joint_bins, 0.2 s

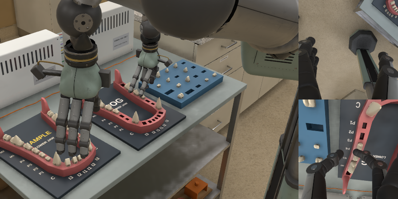R joints 55 66 -87 101 -66 -20 51, 407 -394 105, -2 -4 -100, 34 94 -5, 19, tips 0 -19 145, 23 102 130, 0 18 146, -23 102 130. L joints 133 60 -129 126 -78 17 -119, 424 317 403, 0 0 -100, 0 -100 0, 126, tips 0 76 145, 23 -74 147, 0 -74 147, -23 -74 147. Torso joints 902. Base. Camera 203 929 882, 13 -83 -54, -98 -18 5

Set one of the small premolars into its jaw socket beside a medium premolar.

126 137 125 132 135 129 93 39 128 128 128 128 128 128 128 128 128 128 127 128 128 128 128 128 128 128 128 255 128 128 128 128 128 128 128 128 128 128 128 128 128 128 128 128
